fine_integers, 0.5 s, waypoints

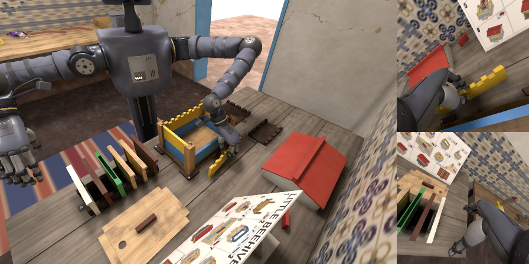R 456 -406 223, 0 0 -100, 100 0 0, 96, tips 15 -12 123, 21 106 124, 4 106 125, -13 107 122, -28 104 102. L 556 184 55, 0 0 -100, -92 -38 0, 8, tips 15 -36 124, 24 -58 125, 6 -58 125, -10 -40 66, -21 -39 59. Base. Camera 932 -188 635, -63 38 -67, 49 87 4
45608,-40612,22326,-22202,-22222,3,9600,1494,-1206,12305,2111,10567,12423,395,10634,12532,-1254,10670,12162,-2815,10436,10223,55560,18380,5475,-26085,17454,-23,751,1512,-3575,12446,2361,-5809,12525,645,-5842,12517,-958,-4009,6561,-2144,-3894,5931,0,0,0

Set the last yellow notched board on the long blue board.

45611,-40600,22333,-22199,-22226,8,9600,1492,-1200,12307,2112,10562,12425,393,10631,12533,-1256,10666,12164,-2816,10434,10224,55581,18376,6452,-26083,17455,-27,0,1612,-4875,12046,2268,-5061,12335,596,-5164,12222,-949,-3997,6041,-2074,-3926,5437,6,0,0
